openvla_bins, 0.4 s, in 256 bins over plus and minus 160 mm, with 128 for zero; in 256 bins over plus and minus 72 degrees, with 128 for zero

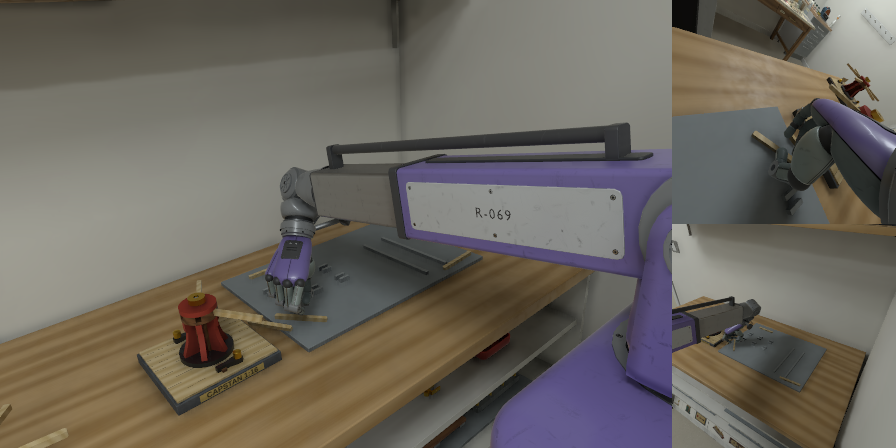R -61 159 879, 7 93 37, -22 37 -90, 5, tips 18 31 104, 18 65 105, 6 37 87, -8 31 78, -18 32 70. Base. Camera 498, -7 -93 -37

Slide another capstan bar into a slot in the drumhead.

128 130 129 128 128 128 13 128 128 128 128 128 128 128 128 128 128 128 128 128 128 128 128 128 128
